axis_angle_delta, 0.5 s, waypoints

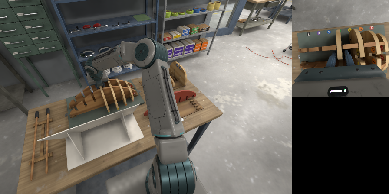R 706 125 1007, 35 1 -94, 1 -100 -1, 28. Base. Camera -4 118 1610, 62 -28 -74, -41 -91 0

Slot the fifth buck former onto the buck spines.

position: -0.5 -4.1 6.5
